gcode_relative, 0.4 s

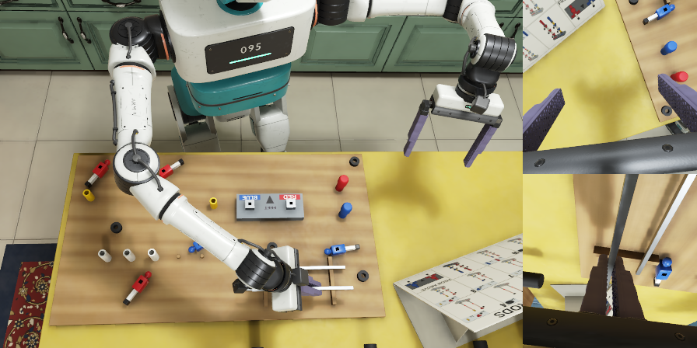R 646 4 85, 17 55 -82, -95 30 -1, 7. L 477 346 265, 30 -17 -94, -48 -88 0, 128. Base. Camera 766 -221 1103, -39 18 -90, 32 95 5

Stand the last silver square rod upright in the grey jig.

T1 G91 G1 X-0.5 Y0.3 Z3.4 A0.0 B0.0 C0.0 S0.0
